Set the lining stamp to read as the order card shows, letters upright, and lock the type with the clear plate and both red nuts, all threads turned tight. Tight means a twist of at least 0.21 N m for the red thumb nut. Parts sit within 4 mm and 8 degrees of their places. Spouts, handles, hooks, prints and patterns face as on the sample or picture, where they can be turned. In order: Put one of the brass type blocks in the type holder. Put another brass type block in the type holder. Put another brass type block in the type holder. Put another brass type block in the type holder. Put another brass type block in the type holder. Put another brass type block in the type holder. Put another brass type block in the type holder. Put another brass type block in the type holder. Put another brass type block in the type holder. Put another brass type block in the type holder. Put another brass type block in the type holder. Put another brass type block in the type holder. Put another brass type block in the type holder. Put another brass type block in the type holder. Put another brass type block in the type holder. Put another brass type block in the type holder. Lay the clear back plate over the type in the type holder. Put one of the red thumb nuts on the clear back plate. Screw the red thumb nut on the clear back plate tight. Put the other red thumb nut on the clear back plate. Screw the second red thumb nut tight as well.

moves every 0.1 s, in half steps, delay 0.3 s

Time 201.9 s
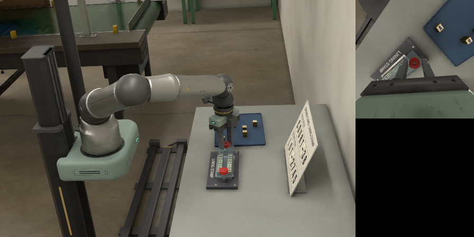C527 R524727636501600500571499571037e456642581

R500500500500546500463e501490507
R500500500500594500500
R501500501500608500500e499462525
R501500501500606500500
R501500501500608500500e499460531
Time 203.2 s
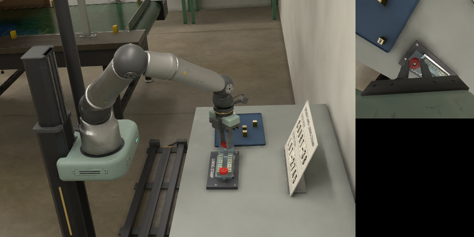C527 R524727636500600500551500414028e456624596

R501498501500608500500
R501498501500608500500e503474541
R501498501500608500500
R501498501500606500500e502480540
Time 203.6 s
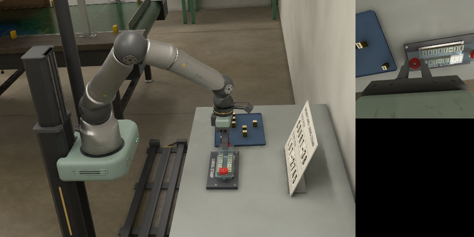C527 R524727636500600500471500404028e456617605

R501498501500606500500
R501498501500608500500
R501498501500608500500e502484537
R501498501500606500500
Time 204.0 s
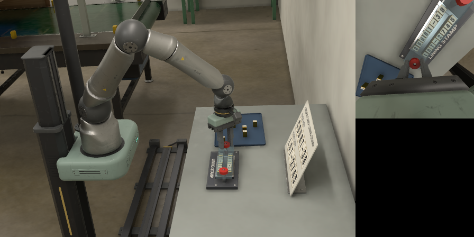C527 R524727636500600500410500457028e457611615

R501498501500606500500
R501498501500608500500e502490534
R501498501500600500500
R501498501500562500500
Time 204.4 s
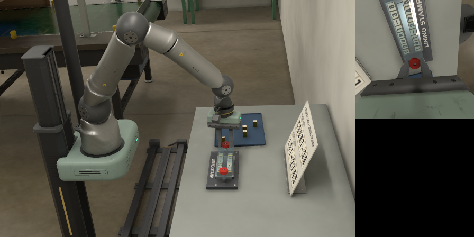C527 R524727636500600500407500538028e458608623

hold
R501498501500502500500
hold
R501498501500498500510
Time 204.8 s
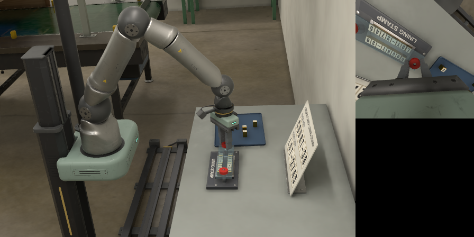C527 R524727636500600500452500588028e458606630

R501498501500496500509
R499500501500488500500
R499502499500454500500e499506482
R499502499500418500500
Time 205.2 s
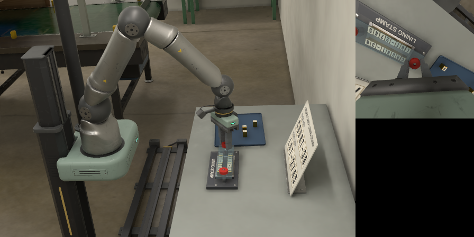C527 R524727636500600500453500588038e458606630

R499502499500404500500e498510466
R499500501500400500500
R500500500500400500500
R500500500500400500500e498514463
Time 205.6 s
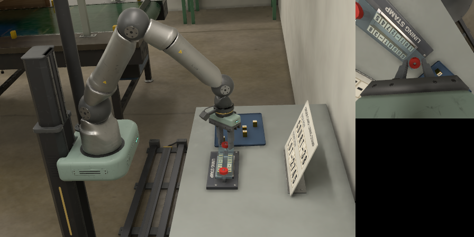C527 R524727636500600500426500567037e458607627

R500500500500402500500
R501502499500402500500e498518460
R500500500500400500500
R500500500500400500500e498520460
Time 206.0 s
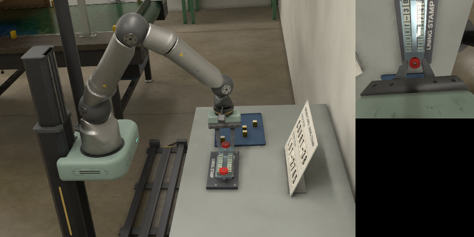C527 R524727636500600500400500496037e457609619

R499500501500400500500
R500502500500402500500e498524460
R500500500500402500500
R500500500500400500500e498528460
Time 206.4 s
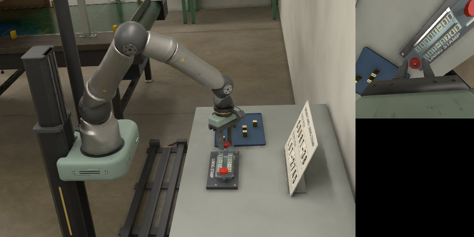C527 R524727636500600500431500428037e456613610

R500500500500400500500
R500500500500402500500e501532460
R500500500499402499500
R500502500499400499500e501534463
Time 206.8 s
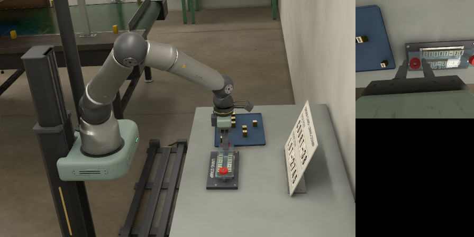C527 R524727636500600500491500400037e456619602

R500500500500400500500
R500500500500400500500e501538466
R500500500500400500500
R500502500499402501500e504538472
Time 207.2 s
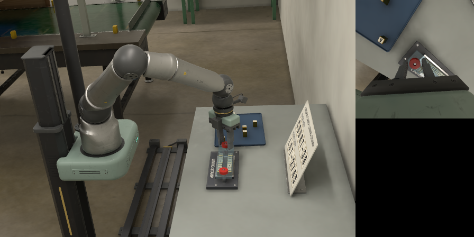C527 R524727636501600500570499429037e456626593

R500500500500402500500
R500500500500400500500e501538475
R500500500500400500500
R501500501500408500500
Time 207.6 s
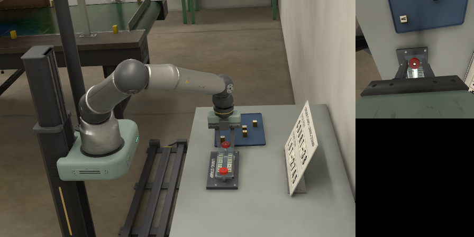C527 R524727636500600500600500498037e456634586

R500500500499444499500e502520487
R500502500500480500500
hold
R500500500
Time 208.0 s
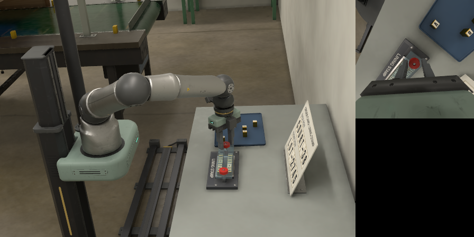C527 R524727636500600500575500566037e456642581

R500498500499508499463
R500500500500544500500
R500500500500582500500e497470517
R501500501500598500500
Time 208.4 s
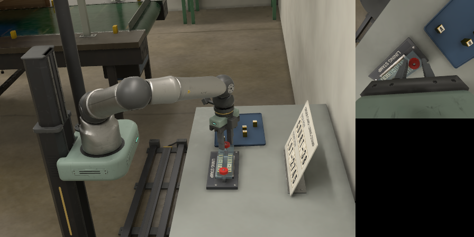C527 R524727636500600500568500573037e457644580

R501500501500602500500e498464524
R501500501500602500500
R501500501501600499500e499464528
R501500501500600500500
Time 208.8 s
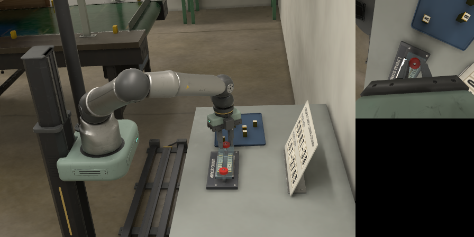C527 R524727636500600500596500529028e456638584

R501500501500602500500e501464533
R501500501500602500500
R501500501500600500500e500466535
R501500501500600500500
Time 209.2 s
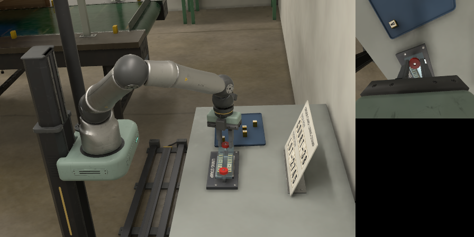C527 R523727636500600500588500453028e456629590

R500500500500602500500e499470537
R499500501500600500500
R499500501500600500500
R499500501500600500500e500472538
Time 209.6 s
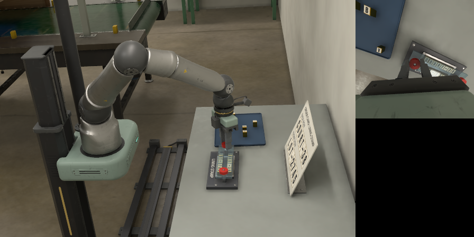C527 R524727636500600500530500405027e456622598

R499500501500600500500
R499500501500600500500e502478537
R500500503500600500500
R500500503500602500500
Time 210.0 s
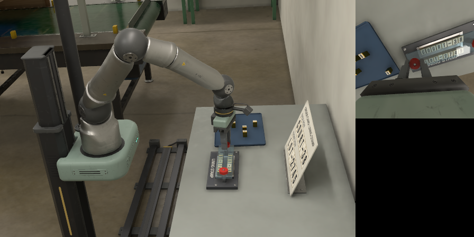C527 R524727636500600500454500411027e456616607

R500500503500602500500e502484537
R500500503500600500500
R500500503500600500500
R501500504500600500500e503488533
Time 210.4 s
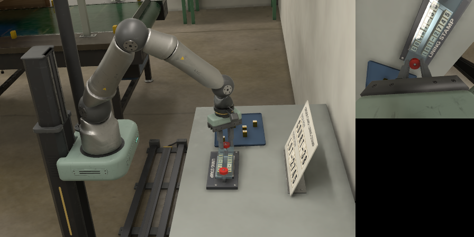C527 R524727636500600500405500470027e457611616

R501498504500600500500
R503498503500600500500
R503498503500592500500
R503498503500556500500
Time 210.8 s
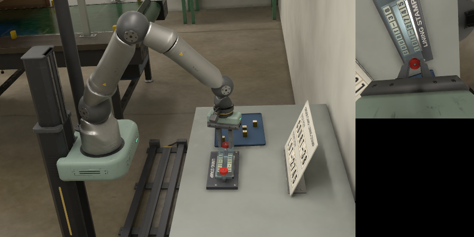C527 R523727636500600500407500537027e458608624

R503498503500518500500
hold
hold
R503500503501498499510
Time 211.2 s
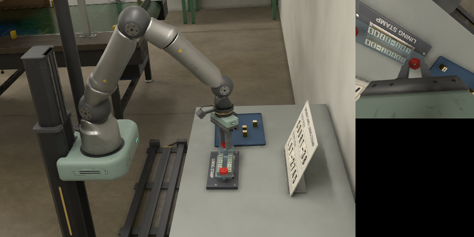C527 R523727636500600500455500589027e458606630

R503500503501488499500
R500502500500450500500
R499502499499412501500
R500500500500394500500e497510465
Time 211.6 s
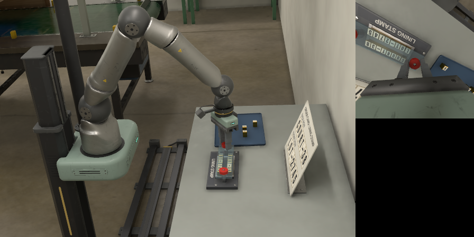C527 R524727636500600500456500590037e458606631

R500500500500392500500
R499502499500392500500e498514460
R500500500500392500500
R499500499500394500500
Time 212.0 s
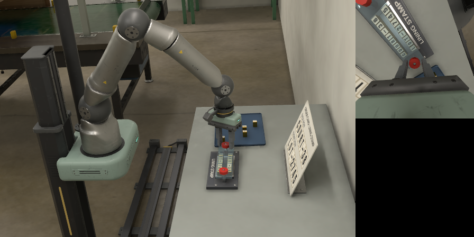C527 R524727636500600500414500551037e458607626

R501500501500394500500e498518458
R501500501500392500500
R499500499500392500500
R499500501499394501500e497526456
